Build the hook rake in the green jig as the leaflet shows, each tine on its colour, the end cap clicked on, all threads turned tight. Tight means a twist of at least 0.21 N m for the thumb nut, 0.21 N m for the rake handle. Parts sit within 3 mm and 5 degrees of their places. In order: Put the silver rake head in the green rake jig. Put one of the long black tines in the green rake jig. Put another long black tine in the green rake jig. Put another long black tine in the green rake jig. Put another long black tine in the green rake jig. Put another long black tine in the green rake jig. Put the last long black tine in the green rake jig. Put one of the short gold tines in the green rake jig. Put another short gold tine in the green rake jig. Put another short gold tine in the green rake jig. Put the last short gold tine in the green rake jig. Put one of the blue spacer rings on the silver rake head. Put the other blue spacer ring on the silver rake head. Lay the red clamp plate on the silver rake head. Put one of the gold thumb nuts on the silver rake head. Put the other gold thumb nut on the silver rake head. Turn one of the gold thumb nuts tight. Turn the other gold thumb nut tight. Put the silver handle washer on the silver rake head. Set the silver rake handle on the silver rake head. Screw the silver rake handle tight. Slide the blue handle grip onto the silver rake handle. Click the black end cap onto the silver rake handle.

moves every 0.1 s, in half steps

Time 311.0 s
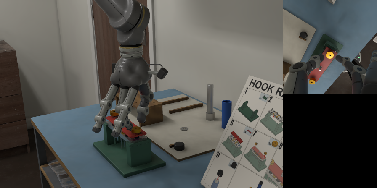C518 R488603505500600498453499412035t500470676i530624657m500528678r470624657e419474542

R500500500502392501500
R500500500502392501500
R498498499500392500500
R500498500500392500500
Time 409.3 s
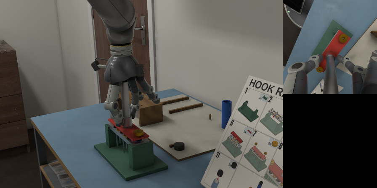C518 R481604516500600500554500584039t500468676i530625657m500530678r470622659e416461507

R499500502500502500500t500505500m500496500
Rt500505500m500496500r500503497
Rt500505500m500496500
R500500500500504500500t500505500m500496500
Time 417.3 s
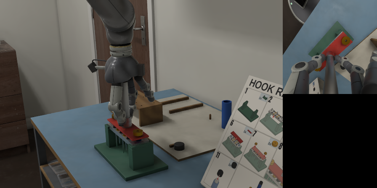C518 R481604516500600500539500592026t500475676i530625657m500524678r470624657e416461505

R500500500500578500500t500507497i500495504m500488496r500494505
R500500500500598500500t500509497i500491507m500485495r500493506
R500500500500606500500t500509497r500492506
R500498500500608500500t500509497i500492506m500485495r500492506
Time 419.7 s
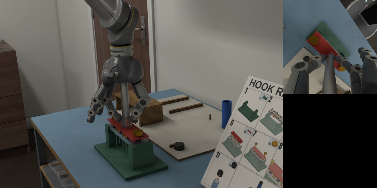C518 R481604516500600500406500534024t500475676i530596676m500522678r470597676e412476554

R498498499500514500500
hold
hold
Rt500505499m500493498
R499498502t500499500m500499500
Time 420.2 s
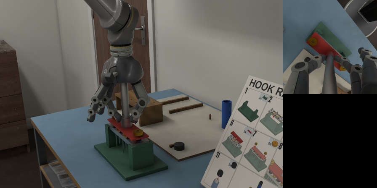C518 R481604516500600500407500537025t500474676i530596676m500522678r470597676e412477555

Rt500498500m500502500
Rt500497500m500503500
Rt500497500m500504500
Rt500495500i500508496m500506500r500508496
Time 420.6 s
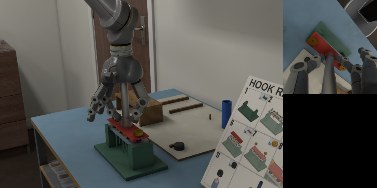C518 R481604516500600500407500537032t500471676i530596676m500526678r470597676e412477555

Ri500517490r500516491
Ri500517490m500504500r500516490
Ri500516489r500512491
Ri500514489r500506495
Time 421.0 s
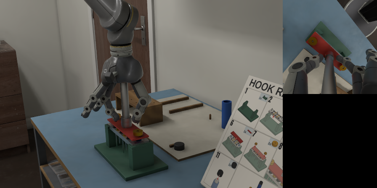C518 R481604516500600500407500537040t500467676i530615665m500530678r470611668e412477555

Ri500511491r500508494
Rr500508494
R500500500500488500500
R500500500500466500500r500505496
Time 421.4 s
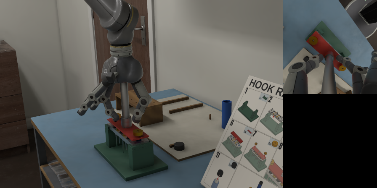C518 R481604516500600500405500530040t500467676i530624658m500530678r470618663e412476555

R500500497500438500500i500501499r500505495
R500500497500410500500r500505495
R500500500500394500500r500505496
R500500500500390500500
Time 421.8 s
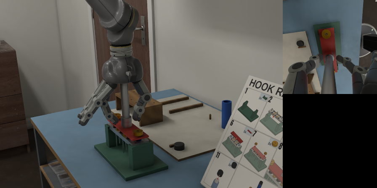C518 R481604516500600500408500460040t500467676i530624657m500530678r470620661e413471546

R500500500500390500500
R500500500500392500500r500505496
R500498500500392500500
R500498500502390501500r500502498
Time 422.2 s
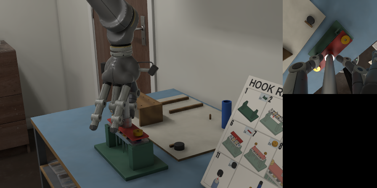C518 R481604516500600499469499405040t500467676i530625657m500530678r470624657e413466535

R500500500502390501500
R500500500500390500500
R500498500501390498500
R500500500500390500500
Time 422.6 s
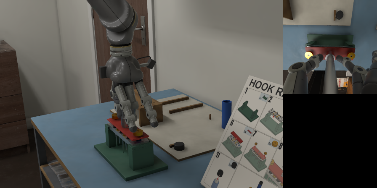C518 R481604516500600500543500410040t500467676i530625657m500530678r470625657e414463525

R500500500500392500500
R499500502502392501500
R498500499502390501500
R501498498500390500500
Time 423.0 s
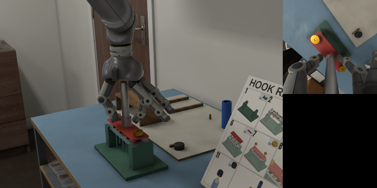C518 R481604516500600500599500483040t500467676i530625657m500530678r470625657e415461517

R500498500500392500500
R500500500500392500500
R500502500500390500500
R500500500500390500500
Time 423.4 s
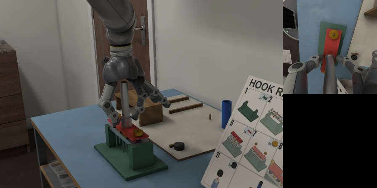C518 R481604516500600500577500563040t500467676i530625657m500530678r470625657e416461510

R498500499500390500500
R498500499500392500500
R500500500500404500500
R500500500500426500500
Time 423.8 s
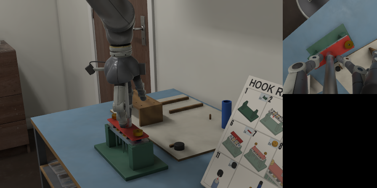C518 R481604516501600500511500599040t500467676i530625657m500530678r470625657e417461503

R500500500500456500500
R500500500500482500500
hold
hold
Rt500505500m500496500
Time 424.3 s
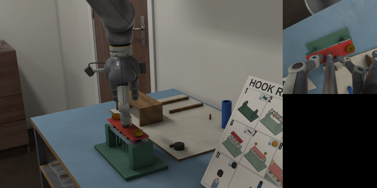C518 R481604516501600500497500600040t500467676i530625657m500530678r470625657e417461502

Rt500506500m500495500
R498500499m500495500
Rt500506500m500495500
R500500500500502500500t500506500m500495500
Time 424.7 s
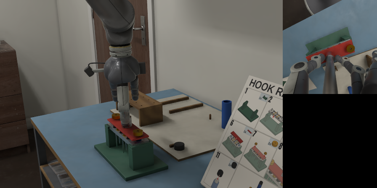C518 R481604516501600500497500600030t500472676i530625657m500526678r470625657e417461502

R500500500500506500500t500506500m500499500
R500500500500526500500t500502499m500497499
R500500500500552500500t500505498i500496503m500491497r500496503
R499500502500578500500t500508497i500493506m500485495r500493506
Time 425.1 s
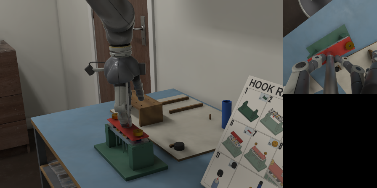C518 R481604516501600500518500598026t500476676i530624657m500524678r470624658e417461503

R499500502500598500500t500509497i500493506m500485495r500493506
R500500500500606500500t500510497i500492506m500485495r500492506
R500498500500608500500i500492506m500485495r500492506
R500498500500608500500i500492506r500492506
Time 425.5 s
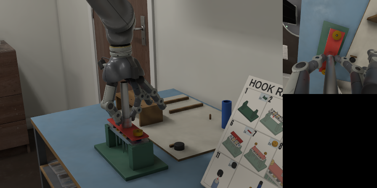C518 R481604516500600500577500564023t500477676i530616664m500523678r470616664e416461510

R498498499500606500500i500492505r500492505
R500498497500606500500i500492505r500492505
R500500497500608500500i500492505r500492505
R498498499500608500500i500492505r500492505
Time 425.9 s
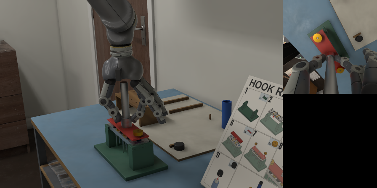C518 R481604516500600500597500476023t500477676i530605671m500524678r470605671e415461517

R498498499500606500500i500492504r500493504
R498500499500608500500
R498500499500608500500i500495502
R497498497500608500500
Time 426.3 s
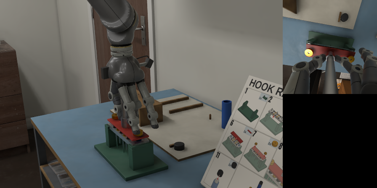C518 R481604516500600500547500412023t500477676i530597675m500523678r470599675e415463525

R497498497500606500500
R496500499500606500500
R497500500500608500500i500498501r500498500
R497500500499608502500
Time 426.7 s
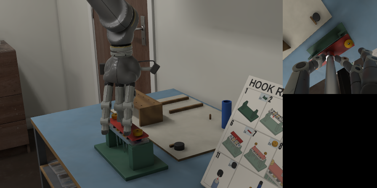C518 R481604516500600500467500406023t500477676i530596676m500523678r470598675e414465533

R497500500499608502500
R497500500500606500500r500498501e494518542
R496500499500608500500
R496500499500608500500
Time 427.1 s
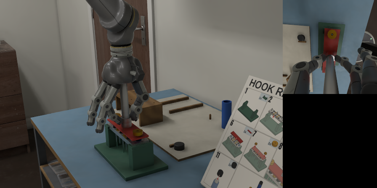C518 R482604516500600500412500452023t500476676i530595676m500523678r470596676e413469543

R496500502500604500500
R496500502499584502500
R497500500499560502500
R497500500500540500500
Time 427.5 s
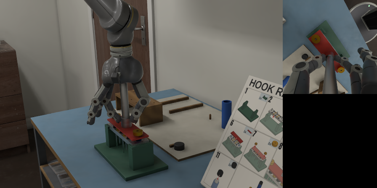C518 R481604516500600500403500525023t500476676i530595676m500522678r470595676e412475553

R497498500502528501500
R497498500502516501500
hold
hold
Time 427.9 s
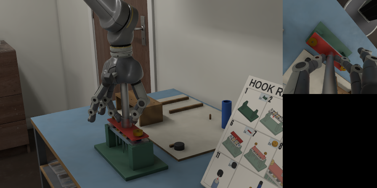C518 R481604516500600501408500539023t500476676i530595676m500522678r470595676e412477555

Rt500508497m500490497
Rt500503499m500496499
Rt500499500m500501500
Rt500498500m500502500
Rt500497500m500503500
Rt500496500m500504500
Rt500493499i500514492m500506500r500515492
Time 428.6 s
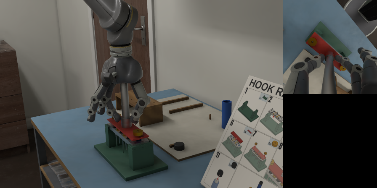C518 R481604516500600501408500538032t500471677i530595676m500526678r470595676e412477555

Ri500517491r500520489
Rt500497499i500517490r500520488
Ri500515490r500516489
Ri500513490r500511491
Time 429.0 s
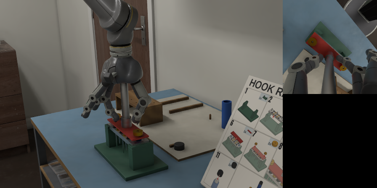C518 R481604516500600501408500538040t500467676i530615664m500530678r470619662e412477555

Ri500510492r500508493
R500500500500496500500i500507494
R500500500500476500500i500504497r500505496
R500500500500454500500
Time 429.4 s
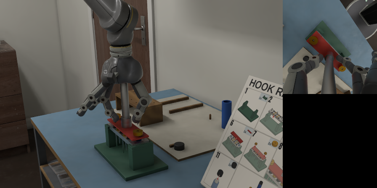C518 R481604516500600501403500526040t500467676i530624657m500530678r470622660e412476554

R500500500500438500500e502474463
R500500500500430500500
R500500500500434500500
R500500500500446500500
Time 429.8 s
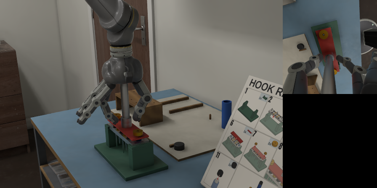C518 R481605516500600500402500481040t500467676i530625657m500530678r470625657e413471546

R500500500500470500500
R500500500500490500500
hold
hold
R501500498500502500500t500505500m500495500
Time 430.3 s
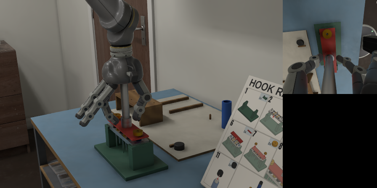C518 R481605516500600500405500467040t500467676i530625657m500530678r470625657e413470544

R503500500
R503500500500502500500m500495500
Rt500505500m500495500
Rt500504500m500495500
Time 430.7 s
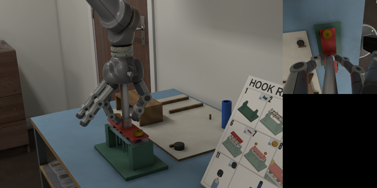C518 R482605516500600500405500468029t500472676i530625657m500525678r470625657e413470545

R500500500500506500500t500504500m500495500
R500500500500526500500t500499500m500499500
R500500500500550500500t500503499i500498501m500494498r500498502
R500500500500578500500t500507498i500494505m500488496r500494505
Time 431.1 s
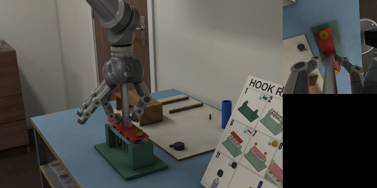C518 R481605516500600500401500488027t500473676i530624657m500523679r470625657e413472547

R500500500500598500500t500510497i500493506m500484494r500493506
R500500500500606500500i500492506r500493506
R500500500500602500500t500510497i500492506m500484494r500492506e497540551
R502500501500576500500i500492506r500492506
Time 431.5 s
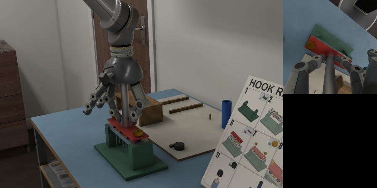C518 R481605516500600501421500561024t500475676i530615664m500522678r470617664e412480559

R501500498500548500500i500492505r500492506e496532536
R501500498500536500500i500492505r500492505e498554553
R498500499499532502500i500492505r500492505e497580570
R500500500499532502500i500492505e498600576
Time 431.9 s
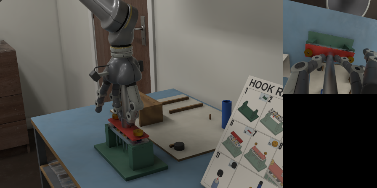C518 R481605516500600500443500582024t500475676i530607670m500522678r470608670e411492571

R500500500500532500500i500492505r500494503e500614570
R498500499500532500500e502624561
R498500499500532500500i500496502r500495502e506632546
R501500498500532500500r500495502e505630535
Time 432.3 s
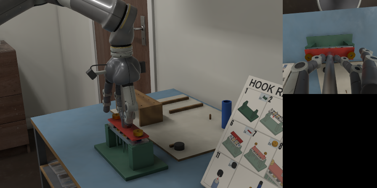C518 R481605516500600500468500595024t500475676i530598675m500522678r470600674e412520584

R501500498500532500500r500495502e510632519
R500500497500532500500i500498500r500496502e512632507
R500500497500530500500e511622496
R500500497502530501500e513606487
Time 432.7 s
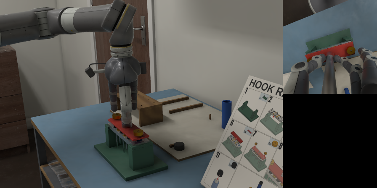C518 R481605516500600499489501599024t500475676i530596676m500522678r470596676e413549587

R500500497502528501500e515584481
R500500497502518501500e507552488
hold
hold
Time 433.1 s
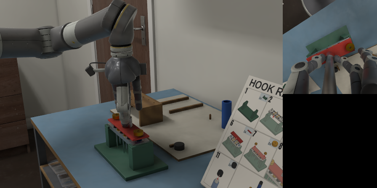C518 R482605516500600500506500600024t500475676i530595676m500522678r470595676e414561584

hold
Rt500506498i500499500m500491497
Rt500501500i500499500m500498500
Rt500499500i500501500m500501500
Rt500497500i500501500m500502500
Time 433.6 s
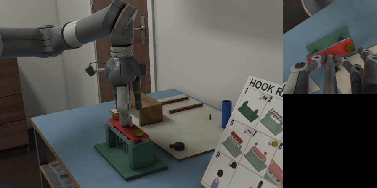C518 R481605516500600500505500600027t500474676i530595676m500525679r470595676e415561584

Rt500496500m500503500
Rt500493500i500505498m500506500r500505497
R500500500t500495500i500515492m500506499r500516491
Ri500520488m500504500r500520489
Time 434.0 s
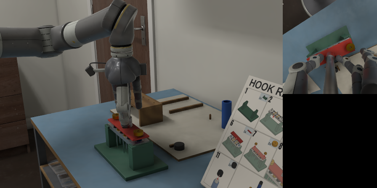C518 R481605516500600500506500600038t500468676i530604672m500530678r470604672e415561584

Ri500519488r500519488
Ri500514490r500515489
Ri500510492r500506495
hold
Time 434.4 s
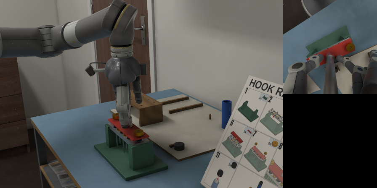C518 R481605516500600500506500600040t500468676i530622659m500531679r470619662e415561584

R500500500500492500500r500505496
R500500500500470500500r500505496
R500500500501444498500i500501499r500505496
R500500500501418498500r500503497
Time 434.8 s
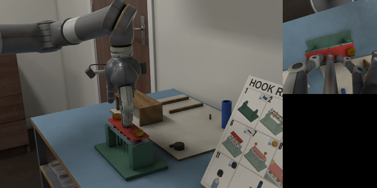C518 R482605516500600500482500598040t500468676i530624657m500531679r470623659e414557585

R500500500500400500500
R500498500498394499500
R500498500498394499500
R500498500498394499500e492440504
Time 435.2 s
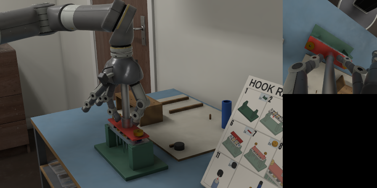C518 R481605516500600501412500547040t500468676i530625657m500531679r470625657e413542587

R500500500500394500500
R500500500499394502500
R500498500498394499500
R499498502498394499500e492438491
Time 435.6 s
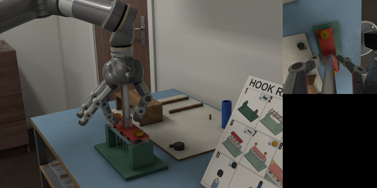C518 R481605516500600501406500467040t500468676i530625657m500531679r470625657e412527585

R499498502500394500500
R500500500500394500500e498438483
R501500498500394500500
R500500500498394499500
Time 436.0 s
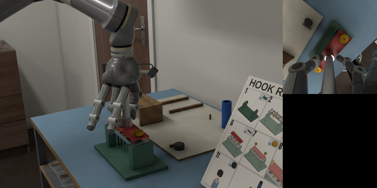C518 R482605516500600500461500408040t500468676i530625657m500531679r470625657e412512581

R500498500498394499500e495440475
R500498500500394500500
R500498500500394500500
R500498500500394500500e498440462
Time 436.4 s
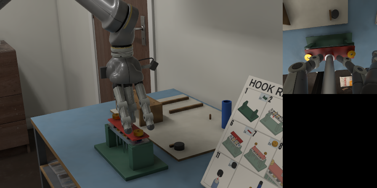C518 R482605516500600500542500409040t500468676i530625657m500531679r470625657e412497574

R499498502500394500500
R500500500500396500500
R498500499500396500500e501446454
R498498499498394499500
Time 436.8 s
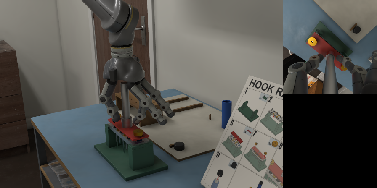C518 R481605516500600500595500468040t500468676i530625657m500531679r470625657e412485564

R499498502498394499500
R500500500500394500500e503458449
R501500498500402500500
R502500501500424500500
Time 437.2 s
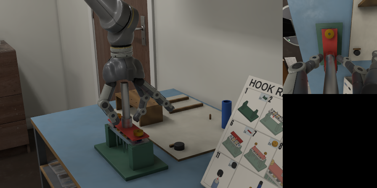C518 R482605516500600500590500544040t500468676i530625657m500531679r470625657e412475552

R500498500500450500500
R500498500500478500500
R500500500
hold
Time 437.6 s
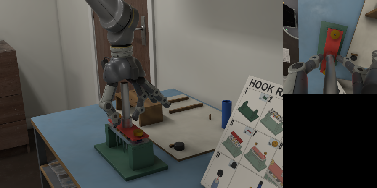C518 R482605516500600500582500558040t500468676i530625657m500531679r470625657e413472548

hold
Rt500505500m500494500
R499500502
Rt500505500m500494500
Rt500505500m500494500
